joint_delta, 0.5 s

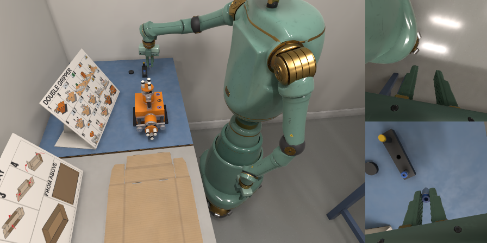R joints 45 49 -39 85 96 -116 -20, 494 -393 906, 2 -1 -100, -98 20 -2, 14. L joints -12 19 -35 51 18 -30 36, 73 282 483, 0 0 -100, 2 100 0, 30. Torso joints 377. Base. Camera 512 805 1638, -13 -69 -71, -99 16 3

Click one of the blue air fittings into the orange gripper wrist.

R509479405744583401729486 L501499499497501502499500 B500500500
